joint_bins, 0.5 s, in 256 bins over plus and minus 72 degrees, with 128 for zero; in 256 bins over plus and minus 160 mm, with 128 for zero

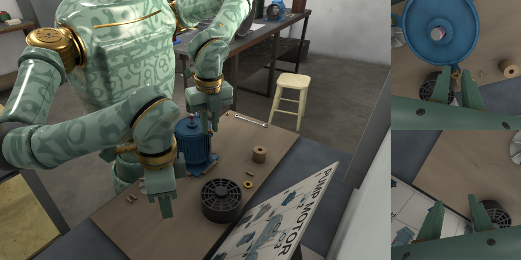R joints 76 45 -54 91 126 -139 41, 539 -302 153, -1 0 -100, -76 65 1, 39. L joints 119 -2 -111 81 138 -86 70, 468 -63 169, 0 0 -100, 52 85 0, 18. Torso joints 283. Base. Camera 802 -494 553, -54 60 -58, 77 64 -5

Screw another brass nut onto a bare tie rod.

128 128 128 128 128 128 128 90 138 124 116 129 137 140 220 41 127 128 128 128
